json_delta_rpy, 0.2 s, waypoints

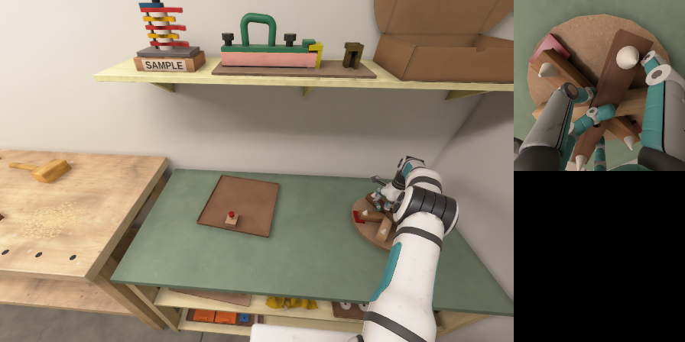R 685 -355 74, -3 2 -100, -17 -99 -1, 144, tips 0 -20 147, 85 -22 146, 74 101 122, -54 77 144, 14 4 120. Base. Camera 28 190 831, 76 6 -65, 8 -100 0

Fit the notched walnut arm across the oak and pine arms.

{"arm": {"position": {"x": -3.8, "y": -2.3, "z": -8.0}, "rotation": {"roll": -0.9, "pitch": 1.0, "yaw": -0.2}, "grip": 0.82, "thumb": {"thumb_x": 0.0, "thumb_y": 14.4, "thumb_z": -7.6}, "index": {"index_x": -4.9, "index_y": -7.9, "index_z": 0.8}, "middle": {"middle_x": -0.5, "middle_y": -0.5, "middle_z": 0.7}, "ring": {"ring_x": -1.4, "ring_y": -7.3, "ring_z": 1.7}, "little": {"little_x": -0.3, "little_y": -0.6, "little_z": 1.5}}, "base": {"forward": 0.0, "left": 0.7, "turn_left": 0.0}}
